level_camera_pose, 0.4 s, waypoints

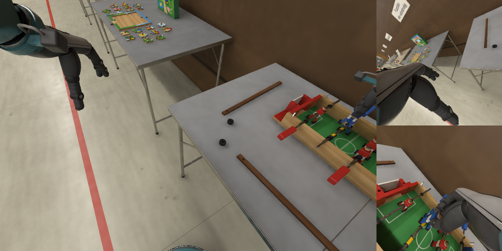R 558 397 386, 0 100 0, 75 0 67, 13, tips 16 31 124, 21 59 125, 4 59 126. L -214 236 305, 0 100 -3, -8 -3 -100, 96, tips 15 12 123, 21 -106 124, 4 -106 125. Base. Camera 555, 0 77 63, 100 0 0
R639599347500600500575500567013t500500500i500500500m500500500 L446559326500600497492497400096t500500500i500500500m500500500 B500500500

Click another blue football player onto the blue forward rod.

R641602347500600500586500552000t501515495i499490497m501493497
